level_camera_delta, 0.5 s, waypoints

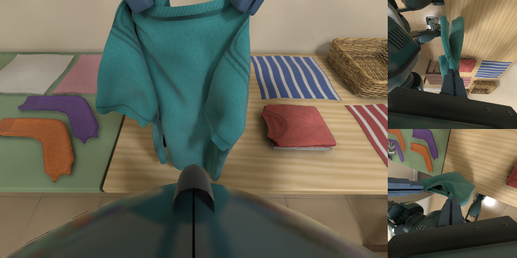R 50 56 200, -42 91 1, 80 37 46, 2. L -50 55 203, 41 91 -1, 18 -7 98, 4. Base. Head 0 52. Camera 428, 0 79 62, 100 0 0

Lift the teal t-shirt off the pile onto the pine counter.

R503502499499499502503 L501501493501496501496 E501500
